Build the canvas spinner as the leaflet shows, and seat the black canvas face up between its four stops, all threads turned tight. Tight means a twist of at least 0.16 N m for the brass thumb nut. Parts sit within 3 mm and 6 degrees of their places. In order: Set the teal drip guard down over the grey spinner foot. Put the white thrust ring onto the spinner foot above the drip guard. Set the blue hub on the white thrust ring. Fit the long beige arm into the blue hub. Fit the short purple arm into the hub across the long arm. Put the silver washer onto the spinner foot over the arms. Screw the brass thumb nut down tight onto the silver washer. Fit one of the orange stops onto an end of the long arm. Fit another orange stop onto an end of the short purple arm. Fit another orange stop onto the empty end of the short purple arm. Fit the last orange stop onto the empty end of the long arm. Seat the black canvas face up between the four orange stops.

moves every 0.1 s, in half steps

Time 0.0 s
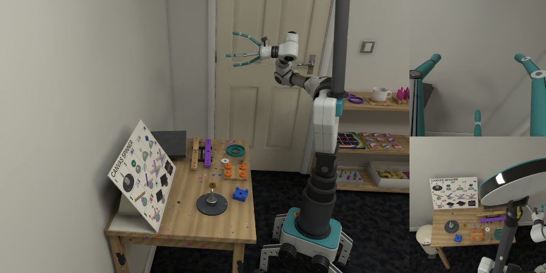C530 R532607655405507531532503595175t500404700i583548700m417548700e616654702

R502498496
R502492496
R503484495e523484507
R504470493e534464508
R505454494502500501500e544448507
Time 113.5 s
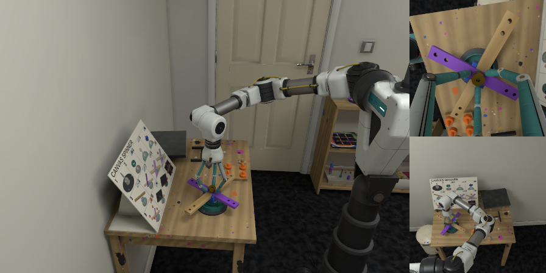C530 R504703496500600500419500558038t500475699i522513699m478513699e562624562

R504498502500362500500
R502498501500366500500
R502498501500384500500
R503498499500408500500
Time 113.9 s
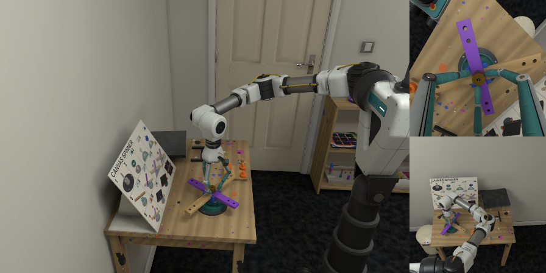C530 R504704496500600500401500484038t500475699i522513699m478513699e562621563

R503496499500444500500
R501496498
hold
hold
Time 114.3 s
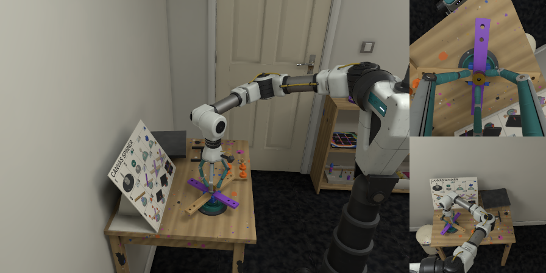C530 R504703496500600500408500460038t500475699i522513699m478513699e562620564

hold
Rt500502500i498499500m502499500
R503498499500502500500t500504500i496497500m504498500
R504498497500504500500t500504500m504498500
Rt500504500i496498500m504498500
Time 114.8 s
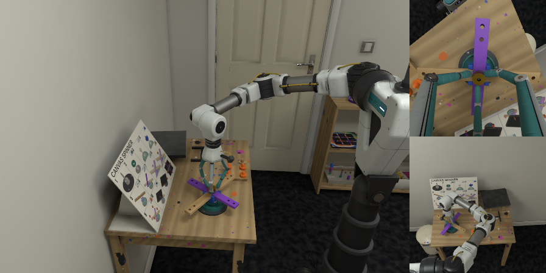C530 R504703497500600500408500461030t500479699i519511699m481511699e562620564

R502498496500504500500t500504500i500500501m504498500
R501498498500506500500t500504500i501500500m504498500
R501498498500522500500t500504500m499500500
R502498496500544500500t500500501m499500500
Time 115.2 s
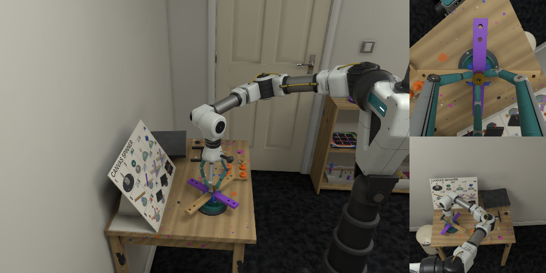C530 R504703496500600500406500466027t500483699i519511700m483510700e562621563

R503498495500578500500t500503499i493496498m506496498
R501498494500608500500t500505498i491495497m509495497
R501498494500628500500i492496498
R500498496500636500500t500506498i491498498m509494497
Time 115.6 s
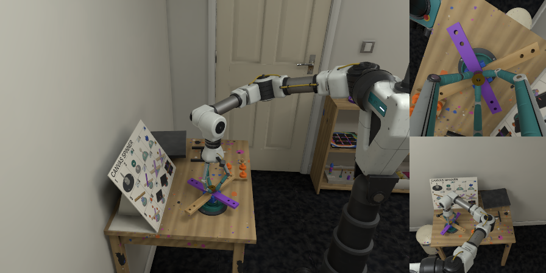C530 R504704496500600500402500520024t500483699i518508699m484510699e562622563

R500496496500640500500t500507498i490498498m510492497e506522496
R500498496500640500500t500508497i489497497m511492496
R500498496500640500500i489497497m512491496
R499498497500640500500
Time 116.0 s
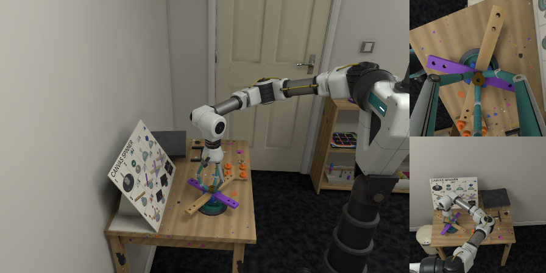C530 R504704496500600499448501586023t500484699i517509699m483510699e563626562

R497498496502640501500t500508498i489496497m513491495
R497498496500640500500
R497496496500638500500i488496497m514490495
R498496499500638500500i488496496
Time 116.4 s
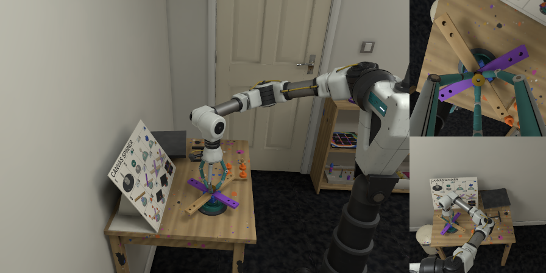C530 R503704496500600500528500596023t500484699i516509699m483509699e564629561

R498498499500640500500t500509497i487494496m516489494
R498498499500640500500t500510497i485493495m517488493
R497498501500640500500e508528493
R499498502500640500500m516488494
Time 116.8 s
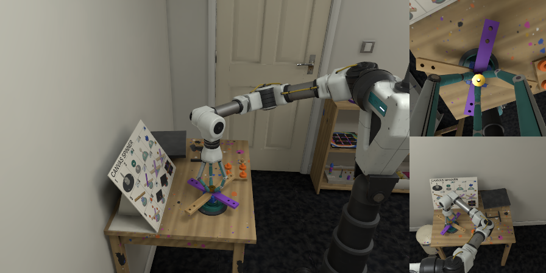C530 R503704496500600499589500545023t500484699i516509699m483510699e565632560

R499498502500640500500
R500496500502640501500
R502498501502638501500
R502498501500638500500
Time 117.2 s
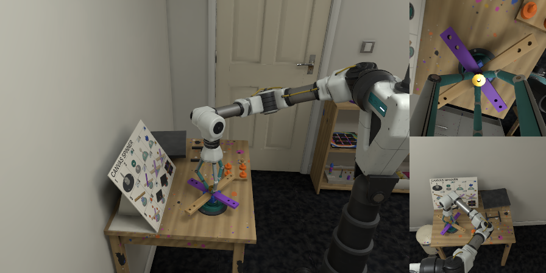C530 R503704496500600500594500465023t500485699i516509699m483510700e566637559

R502498501500640500500
R502498501500640500500
R503496499500640500500
R503496499500640500500i484494494m516487493e514534485
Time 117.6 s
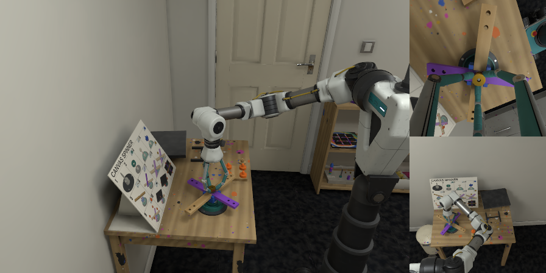C530 R503704497500600499539499408023t500484699i517509699m484510700e568641558

R503498499500640500500
R503498499503636499500
R504498497503616499500
R503496499502590501500
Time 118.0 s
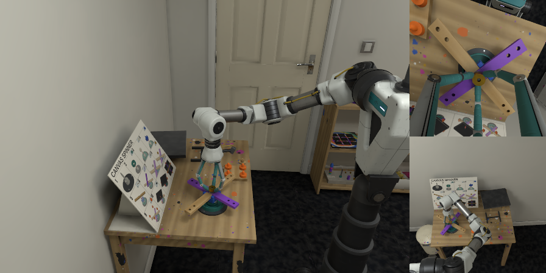C530 R504704497500600500462500408023t500484699i517509699m484510699e570647554

R503496499500556500500
Ri484496495
hold
hold
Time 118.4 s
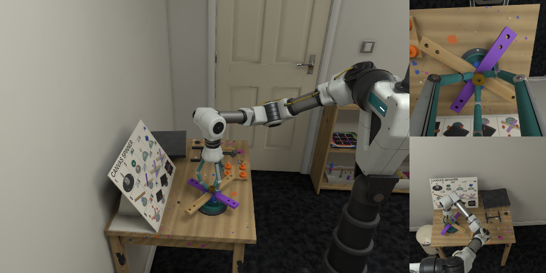C530 R504704497501600499440500420023t500484699i517509699m484509699e571649553

hold
R500498500502498501500t500505499i492498498m508493497
R500496500502494501500t500499500i500499500m501500500
R500496500502476501500i501500500m499500500
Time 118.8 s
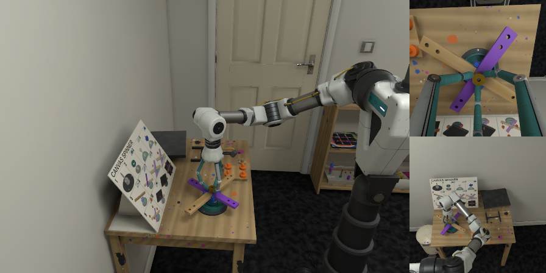C530 R504704497500600500442500419025t500483699i518510699m483510700e570648553

R500498500500454500500t500499500i501501500m498501500
R500498500500420500500t500498500i501501500m498501500
R500498500500392500500t500497500i501501500m497502500
R499496497500374500500t500494500i504502500m497502500
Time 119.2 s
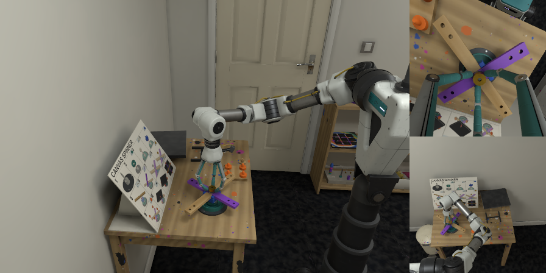C530 R503704497500600500486500401031t500480699i520512700m480511700e569645555

R499498497500368500500t500495500m497502500
R499498497500366500500t500496500
R499498497500366500500i499500500
R500498496500366500500
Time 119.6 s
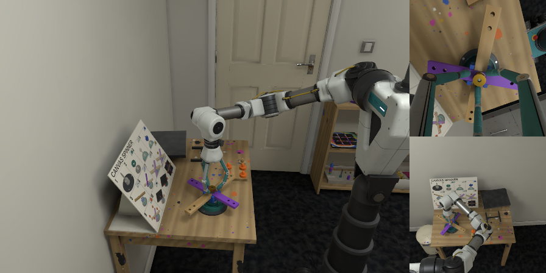C530 R503704497500600500561500421038t500475699i523513700m478513700e567640558

R500496496500366500500
R500498496500366500500
R500496496498366499500
R501498494500366500500
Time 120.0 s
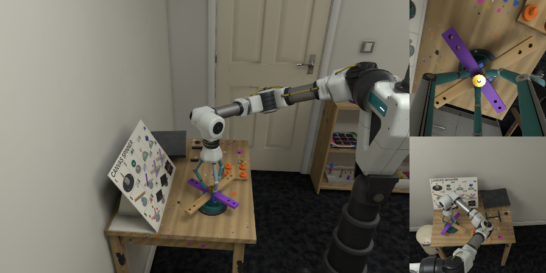C530 R502704496500600500599500487038t500475699i522513700m478513700e565635559

R503496495500366500500e495484506
R503498495500366500500
R505498496500366500500
R505498496498366499500
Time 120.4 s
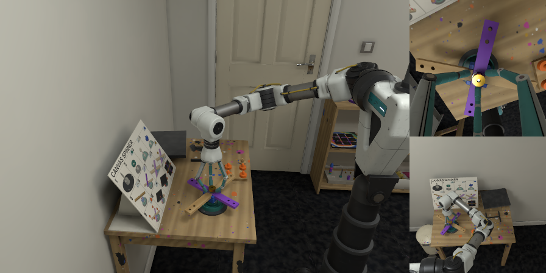C530 R503704496500600500579500562038t500475699i522513700m478513700e564632560

R505498496500364500500
R505496496500364500500
R505498496499366502500
R505496498500366500500
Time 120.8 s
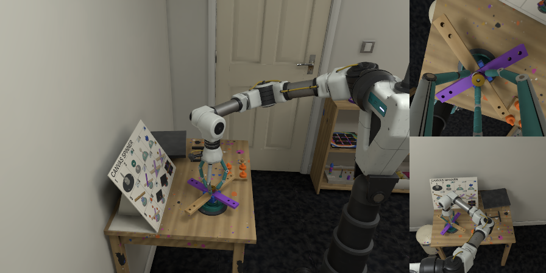C530 R503704495500600500511500599038t500475699i522513700m478513700e563628561

R505498498500366500500
R504496500500366500500
R505498498500366500500
R504498500500366500500
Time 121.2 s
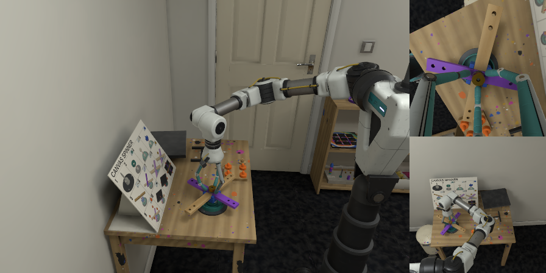C530 R504704496500600500437500577038t500475699i522513700m478513700e563625562

R504498500500368500500
R504498502500388500500
R503498499500412500500
R502496501500446500500
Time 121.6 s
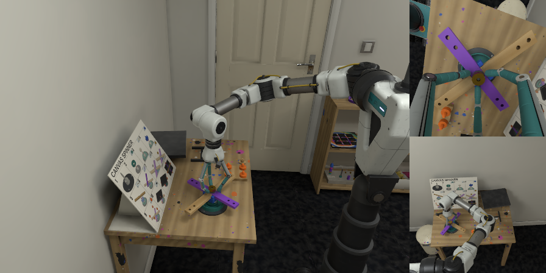C530 R504704496500600500403500525038t500475699i522513700m478513700e562623563

hold
hold
hold
R502498496
hold
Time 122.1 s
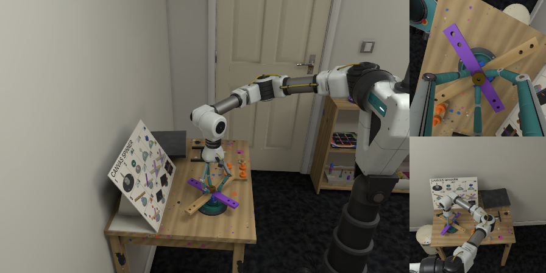C530 R504704496500600500402500518038t500475699i522513700m478513700e562622563

hold
R503498499500502500500t500502500i497498500m503498500
Rt500504500i496497500m504497500
R503498499500504500500i496497500m504497500
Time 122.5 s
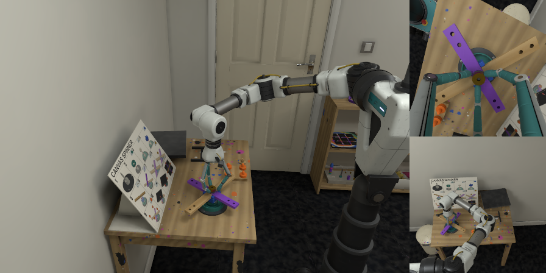C530 R504704496500600500402500519031t500478699i519511700m481511700e562622563

R502498496t500504500i495497500m505497500
R502498496500504500500t500504501i499500500m505498500
R502498496500506500500t500504501m501500500
R502498496500522500500t500505500
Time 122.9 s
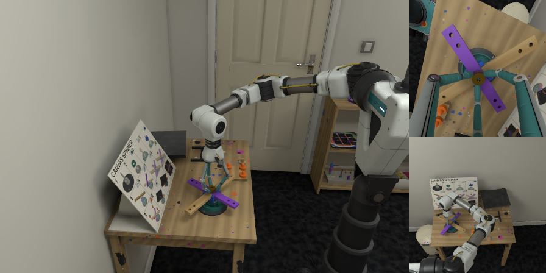C530 R504704496500600500402500522027t500482700i519511700m482510700e562622563

R502498496500542500500t500506499
R500498496500576500500t500505498i493496497m508495497
R500498496500604500500t500511496i483490494m517490494
R497498496500624500500t500518493i475486490m525485490
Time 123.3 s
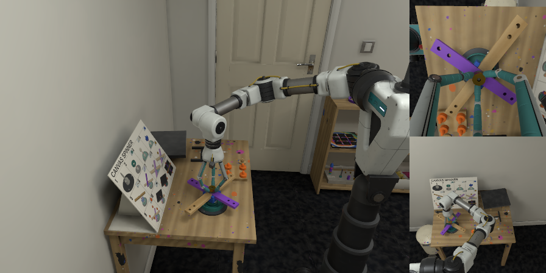C530 R504704496500600499422501563023t500484699i517510699m484509699e562624563

R497496496502632501500t500516494i479489492m521489492
R497496496502634501500t500518494i477488491m523488491e505524494
R496496495500632500500t500520493i474486490m526487490
R496496498500614500500t500521492i472484488m528486488
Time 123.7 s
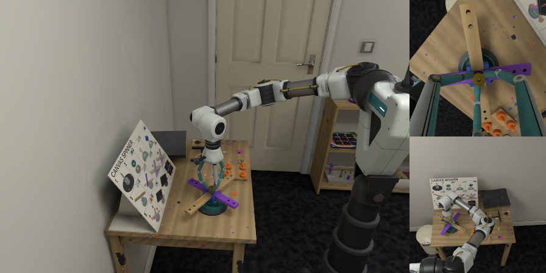C530 R504704495500600500489500599022t500485699i516510699m484508699e563627562

R496496498500592500500m529486488
R496496498502574501500
R498496499502568501500
R497496501502566501500
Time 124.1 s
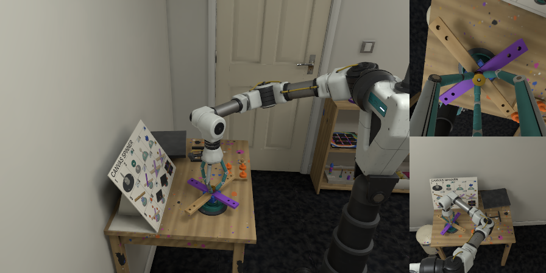C530 R504704495500600500534500594022t500485699i516510699m484508699e563629561

R497496501500564500500
R497496501500564500500
R497496501500564500500i473482488m530487487
R497496501502564501500
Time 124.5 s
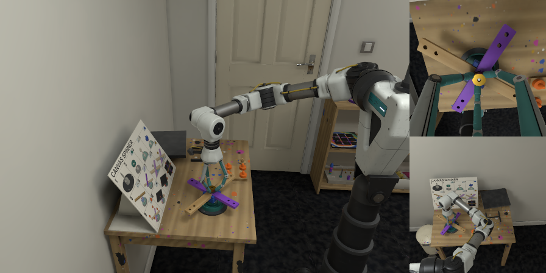C530 R503704495501600500567500575022t500486699i517510699m485509699e564631560

R499496502501564503500
R499496502501566503500
R498496504502566501500
R498496504500566500500
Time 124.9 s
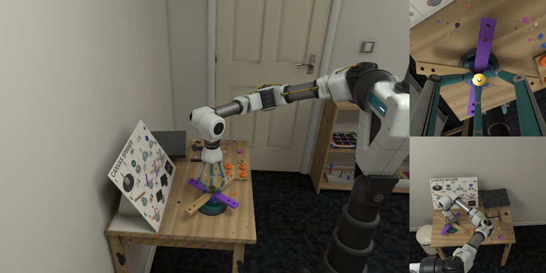C530 R503704495500600500590500544022t500486699i517510699m485509699e564633560

R498496504500564500500i472484488
R500496504500564500500
R500496504502564501500
R501496503502564501500
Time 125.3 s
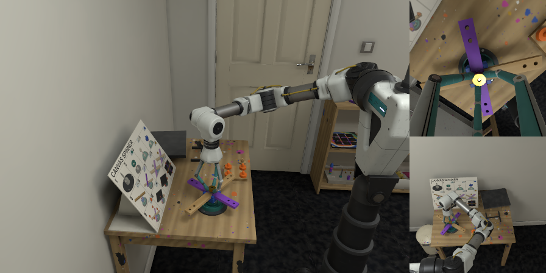C530 R503704496500600500600500507022t500486698i517510699m485509699e565634560

R501496503502564501500
R501496503500564500500
R500496504500566500500i471485488m528484488
R502496505502566501500t500519493i469487488
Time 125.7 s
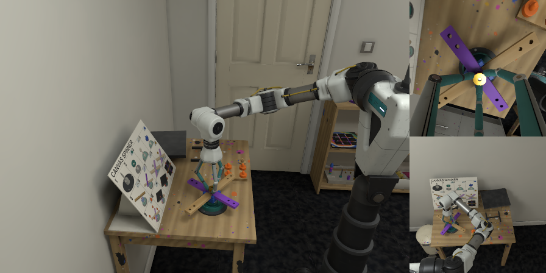C530 R503704496500600499595499470022t500486698i519508699m487512699e566636559

R504496506502566501500m525481488
R504496505502566501500i467489487m524480488
R504496506500564500500
R504496505500552500500i465492487m523477488
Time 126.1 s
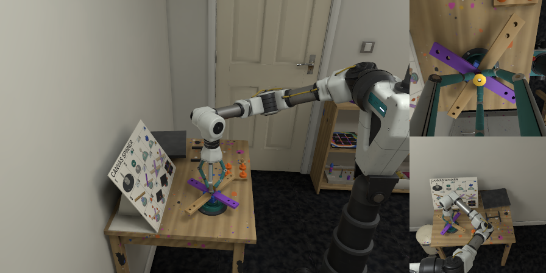C530 R503704497500600499577500436021t500487698i517505699m487515699e567638559

R502496501500536500500t500516494i470496489m521476488
R503496499503526499500t500518494i468497488m523472487
R501496498503522499500i467498488m522470487
R501496498500522500500i467500488m521468486
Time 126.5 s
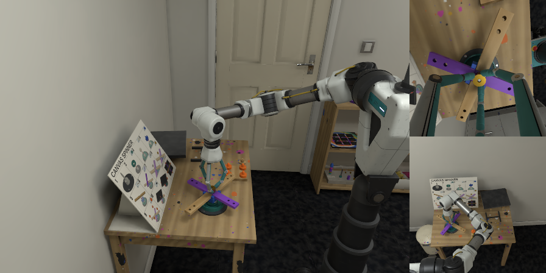C530 R503704497500600500566500425021t500487698i517504699m487516699e567639559

R501496498500522500500i466501488m520467486
R501496498500524500500i465503488m520466486
R501498498500498500500m519465486
Ri465504488m519464486
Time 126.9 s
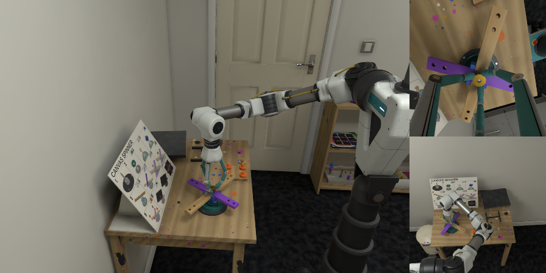C530 R503704497500600499561499421021t500487698i516505699m486515700e567639558

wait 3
Rt501513496i477496492m521478490
Rt500504499i491501498m506491498
Rt500499500i500501500m499500500
R502496496t500499500i500502500m498500500
Rt500498500i501502500m498500500
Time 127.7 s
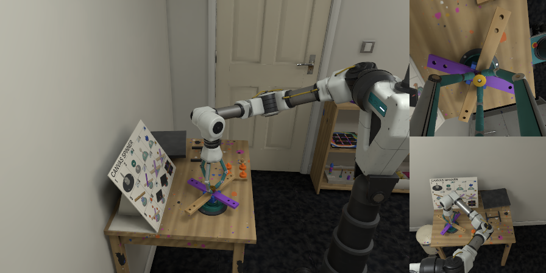C530 R503704497500600499563499423025t500485698i519505699m483516700e567639559

Rt500498500i501502500m498500500
Rt500493500i503504500m495501500
Rt500487501i509509500m490502500
Rt500487501m492501499
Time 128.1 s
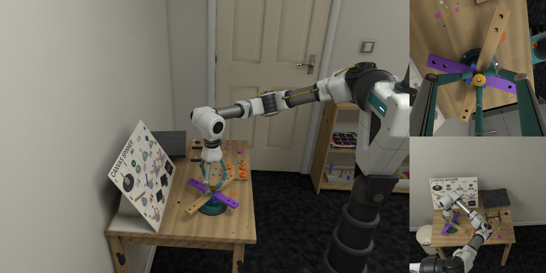C530 R503704497500600499563499423037t500477699i523510699m478516700e567639558

Ri505505500m495500499
hold
Rt500499500m499499500
Rt500499500
hold
R503494499
R504480502
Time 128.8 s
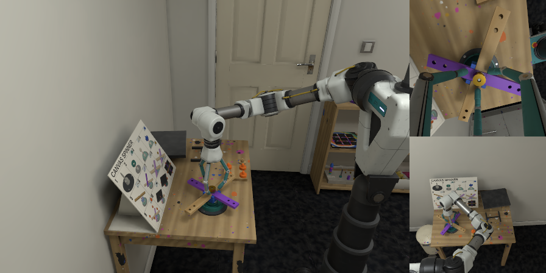C530 R503704497500600499563499423050t500469699i528515699m473516699e567639559

R505462507500498500500
R512452529500490500500
R522454554500480500500
R531474583502468501500
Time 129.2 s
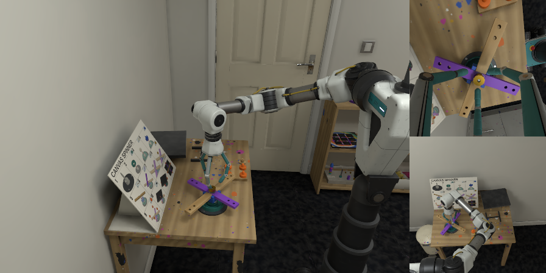C530 R504697501500600500567499426050t500469699i528515699m473516699e568636563

R539496603500460500500
R544516617500456500500
R546526625500454500500
R545528627502454501500
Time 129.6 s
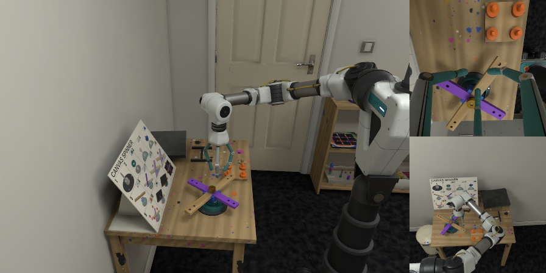C530 R511699520500600500583500444050t500469699i528515699m473516699e580633577

R548528626503454499500
R545528622501454498500
R545530619501452498500
R540530606500456500500
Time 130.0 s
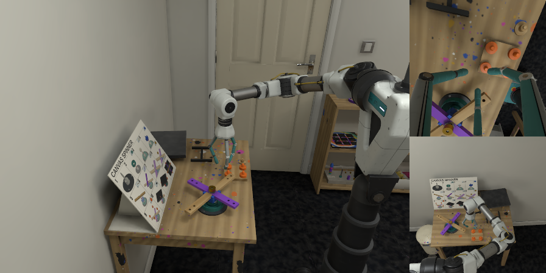C530 R519704542500600500595500469050t500469699i528515699m473516699e594628589

R535530590502460501500
R525532565500474500500
R518530545
R510522525500496500500
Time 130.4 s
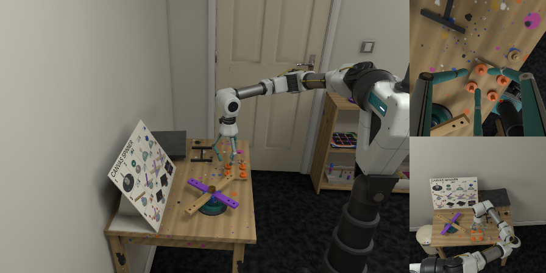C530 R523710555500600500599500487050t500469699i528515699m473516699e603625594

hold
hold
hold
R502514496
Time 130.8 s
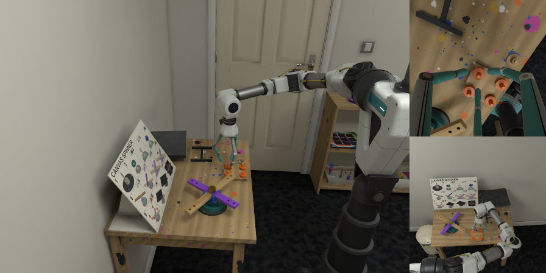C530 R524712557500600500599500487050t500469699i528515699m473516699e604625594

R504530497
R504542497
R503542499
R501528498
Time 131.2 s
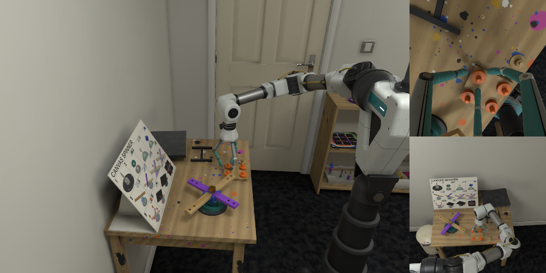C530 R524719557500600500599500487050t500469699i528515699m473516699e603628593

hold
hold
hold
Rt500503500i498499500m502499500
Rt500505500i496498500m504498500
